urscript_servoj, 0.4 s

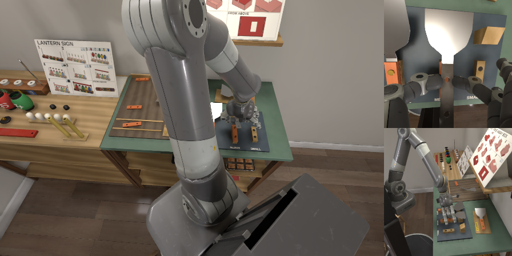R joints 0 24 -68 136 34 33 26, 241 -376 96, 3 -21 -98, -70 -70 13, 14, tips 0 -21 158, 30 95 176, 0 17 160, -30 99 175. Torso joints 733. Base. Head -40 56. Camera -4 111 771, 43 -36 -83, -64 -77 0
servoj([0.0010, 0.4222, -1.1823, 2.3717, 0.5869, 0.5711, 0.4508])
rq_move(232)
set_thumb([0.000, -0.021, 0.158])
set_index([0.030, 0.095, 0.176])
set_middle([0.000, 0.017, 0.160])
set_ring([-0.030, 0.099, 0.175])
set_torso([0.733])
set_base([0.000, 0.000, 0.0000])
set_head([-0.6902, 0.9735])

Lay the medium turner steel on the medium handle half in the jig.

servoj([0.1719, 0.4642, -0.9820, 2.3902, 0.7720, 0.4567, 0.3503])
rq_move(255)
set_thumb([0.000, -0.004, 0.148])
set_index([0.030, 0.094, 0.176])
set_middle([0.000, -0.010, 0.143])
set_ring([-0.030, 0.100, 0.175])
